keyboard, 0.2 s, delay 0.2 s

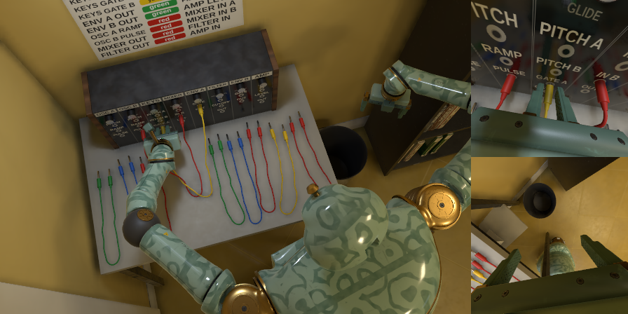R 403 1303 655, 1 100 0, 97 -1 -24, 110. L -320 1332 616, -16 62 77, 98 -2 22, 22. Base. Camera 2227, -5 93 36, 100 6 0

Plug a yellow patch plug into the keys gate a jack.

L> z5
